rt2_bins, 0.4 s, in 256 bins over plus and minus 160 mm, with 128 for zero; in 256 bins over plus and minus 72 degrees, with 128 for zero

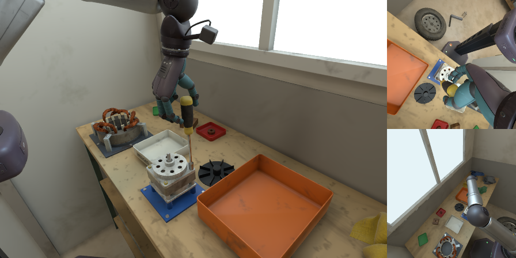R 504 -249 1121, 47 4 -88, -88 6 -47, 44, tips 15 17 124, 24 76 126, 6 76 125, -10 41 65, -22 39 58. Base. Camera 221 -652 1360, 51 69 -51, 78 -62 -5

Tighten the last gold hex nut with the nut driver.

0 130 126 129 128 128 214 138 128 128 128 128 128 128 128 128 128 128 128 129 128 128 128 128 128 128
